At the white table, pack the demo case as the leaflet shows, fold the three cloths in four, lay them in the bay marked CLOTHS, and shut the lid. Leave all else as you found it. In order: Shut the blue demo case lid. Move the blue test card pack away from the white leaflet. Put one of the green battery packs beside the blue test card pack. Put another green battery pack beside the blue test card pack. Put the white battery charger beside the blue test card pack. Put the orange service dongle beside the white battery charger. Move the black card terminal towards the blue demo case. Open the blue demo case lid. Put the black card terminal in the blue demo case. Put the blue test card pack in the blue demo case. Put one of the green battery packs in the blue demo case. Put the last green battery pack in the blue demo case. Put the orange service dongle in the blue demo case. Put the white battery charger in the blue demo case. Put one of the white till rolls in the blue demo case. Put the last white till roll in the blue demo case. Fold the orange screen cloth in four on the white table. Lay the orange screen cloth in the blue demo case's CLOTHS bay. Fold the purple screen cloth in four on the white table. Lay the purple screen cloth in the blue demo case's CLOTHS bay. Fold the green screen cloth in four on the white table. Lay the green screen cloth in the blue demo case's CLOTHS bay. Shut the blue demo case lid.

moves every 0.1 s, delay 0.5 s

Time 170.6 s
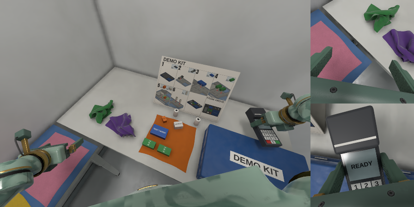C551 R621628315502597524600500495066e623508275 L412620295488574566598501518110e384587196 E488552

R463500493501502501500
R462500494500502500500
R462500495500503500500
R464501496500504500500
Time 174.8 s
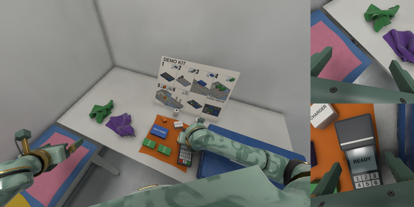C551 R541650303506597523596500473084e603600260 L412620295488574566598501518110e384587196 E488552

R509495494
hold
hold
hold
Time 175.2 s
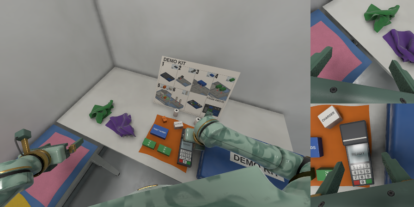C551 R545636301505597523598500481073e608595261 L412620295488574566598500518110e384587196 E488552

hold
L500499500
Re500496502 L500497500
R500500500 L500495500e503498498
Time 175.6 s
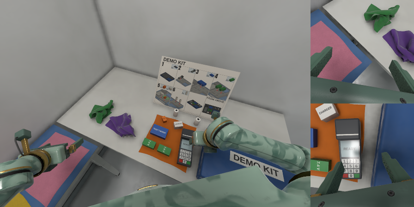C551 R549633297502597523600500491073e616589260 L412620295488574566598501518110e384587196 E488552

L500494500e503498497
Re499496497 L500493499e503496498
R500500500e499494496 L500492499e503494498
Re499492496 L500490500e503492498
